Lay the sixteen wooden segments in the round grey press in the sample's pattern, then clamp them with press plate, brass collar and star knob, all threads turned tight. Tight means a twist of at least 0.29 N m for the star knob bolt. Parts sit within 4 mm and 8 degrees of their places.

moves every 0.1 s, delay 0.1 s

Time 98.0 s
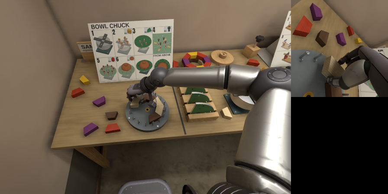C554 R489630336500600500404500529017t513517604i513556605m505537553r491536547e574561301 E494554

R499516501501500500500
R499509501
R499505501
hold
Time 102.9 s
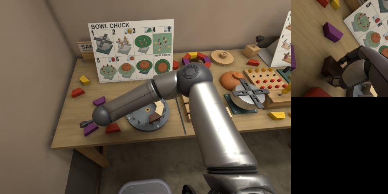C554 R461643326500600500488500599017t513517605i513557605m505536561r492534554e532565309 E494554

Rt501519495m500500497
Ri502483495r500500498
Rm500500497r500500498
hold
Rt502518496m500500497r500500498
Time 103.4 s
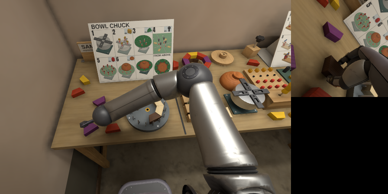C554 R461643326500600500488500599016t512518604i512557605m506537557r492534551e532565309 E494554

R500495499
R500488499500499500500m500500498r500501498
R502480499500492500500
R506476499500483500500e526485500
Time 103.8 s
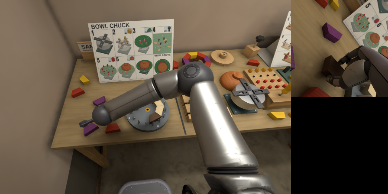C554 R461641326500600500487500599016t513518605i512557605m506537554r492534549e532564309 E494554

R512474497500472500500t501518495m500501499r500501499
R516473497500464500500
R518472497500459500500
R518471496500457500500
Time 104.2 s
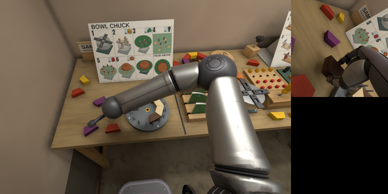C554 R465632325501600500456500590016t513518604i512557605m506537553r492535548e543558309 E494554

R519474496499456500500e546479485
R519477496499456500500e541481484
R520484496499457501500e534489486
R520489497500458501500e531499489
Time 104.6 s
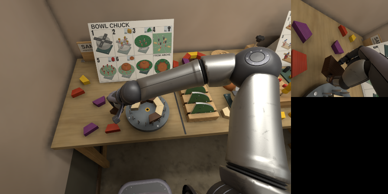C554 R472624324501600500417501556016t513518604i512557606m506538553r492536548e558550305 E494554

R520494497500458501500e529517494
R520497497500458501500e529533497
R521499496500456501500e524540499
R522500495500456501500e516537500
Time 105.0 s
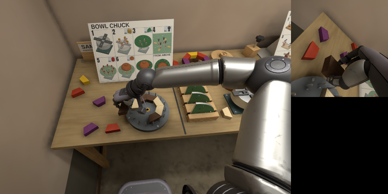C554 R479622323500600500401500511016t513518604i512557606m506538553r492536548e569554302 E494554

R522500495500455501500e508531501
R521500495500455500500
R521502495500456500500
R520503495500456500500
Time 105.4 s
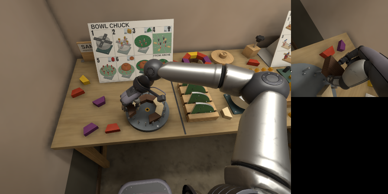C554 R487622322499600499408499460016t513518604i512557606m506538553r492536548e573565302 E494554

R521505496500456500500
R521506496500456500500e486510507
R519506496500460500500
R516507496500465500500
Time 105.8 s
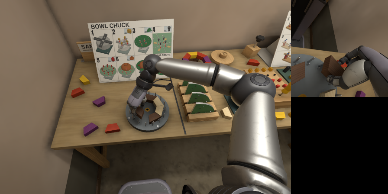C554 R494624320499600499440499420016t513518604i512557606m506538553r492536548e569568304 E494554

R511506497500474500500
R508506498500481500500
R504504498500489500500
hold
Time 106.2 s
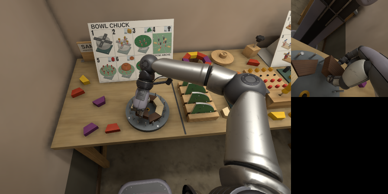C554 R499626320499600498467498406016t513518604i512557606m506538553r492536548e565570305 E494554

R500501499501498499500
hold
hold
R499500499500500500500
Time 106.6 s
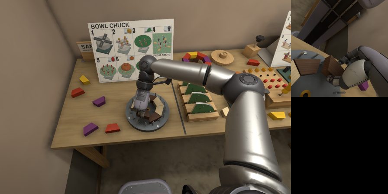C554 R499626320499600499470499405016t513518604i512557606m506538553r492536548e565570306 E494554

R499505498500499500500
R498512498501499500500
R498520498
R498524499
R500521499
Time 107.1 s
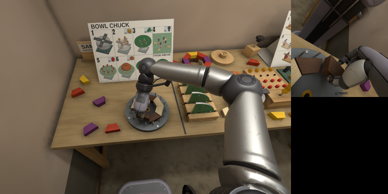C554 R499630319499600500471499404016t513518604i512557606m506538553r492536548e564571306 E494554

R500516499
R500509498
R500505498
hold
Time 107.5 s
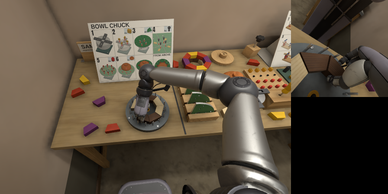C554 R499636319499600500471500404016t513518604i512557606m506538553r492536548e563574306 E494554

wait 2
Rt500513497i502486496r500501499
R499498499t500504499i501495499r500500499
R499497499t500499500i500501500r500499500
R499496499t500498500i500502500r500499501e502502499
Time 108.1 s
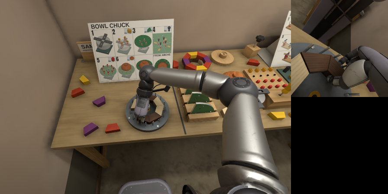C554 R499637319499600500471500404017t513518604i512557606m506538553r492536547e564574306 E494554

R499493499t500497500i500503500r500500501
R500489499t500496500i500504500
R500482499t500489500i500512500m500499504r500499503
R501477499500502500500t500491500i500512500m500500505r500499505
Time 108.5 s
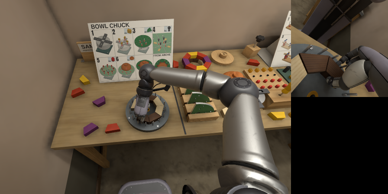C554 R499635319499600500471500404022t512514604i512561606m506538553r492535548e564574306 E494554

R507475500500511500500m500500505r500499505
R515476501500522500500t500498500m500500505r500499504
R525477502500534500500m500500504r500500503
R532478502500541500500m500500503r500500502e552492469
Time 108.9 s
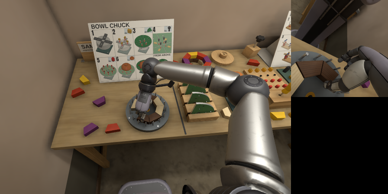C554 R501627319499600500461500408036t512506604i512573606m506537559r492534553e569570304 E494554

R536479502500545500500e554493462
R537479503499546500500e552494457
R537481503499547500500e548495453
R536481503500547500500e544498450
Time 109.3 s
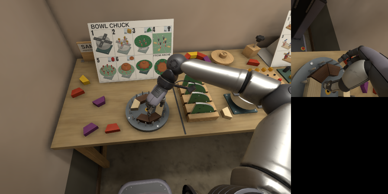C554 R513620321500600500421500438037t512506604i512573606m506537562r492534555e587567292 E494554

R536482503500547500500
R537482503500547500500
R537483503500547500500
R536484503500547500500
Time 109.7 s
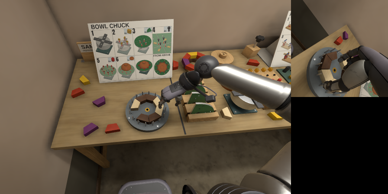C554 R525614322500600501401500489037t512506604i512573606m506537562r492534555e601567275 E494554

R536484503500547500500
R536484504500547500500
R537485504499547500500
R537487504500547500500
